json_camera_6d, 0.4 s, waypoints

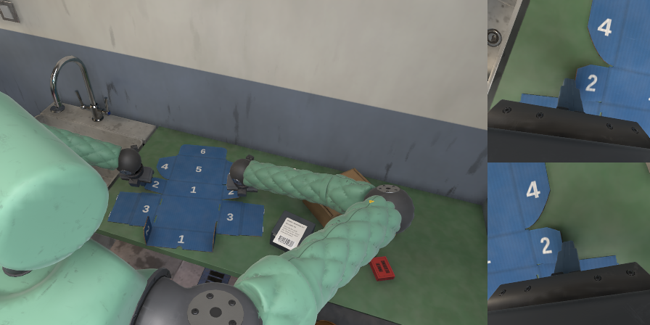R -4 112 1431, -1 39 92, 100 7 -2, 0. L -389 78 1446, 0 40 92, 99 12 -5, 0. Base. Camera 1111, 4 -72 -70
{"right": {"position": [-0.004, 0.112, 1.431], "rotation": [0.073, -0.918, 0.390, 0.997, 0.070, -0.023], "gripper": 0.000}, "left": {"position": [-0.389, 0.078, 1.446], "rotation": [0.129, -0.911, 0.392, 0.992, 0.118, -0.051], "gripper": 0.000}, "base": [0.000, 0.000, 0.000]}

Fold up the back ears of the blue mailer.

{"right": {"position": [-0.023, 0.090, 1.410], "rotation": [0.146, -0.900, 0.410, 0.989, 0.128, -0.070], "gripper": 0.000}, "left": {"position": [-0.368, 0.058, 1.426], "rotation": [0.057, -0.910, 0.410, 0.998, 0.061, -0.003], "gripper": 0.000}, "base": [0.000, 0.000, 0.000]}
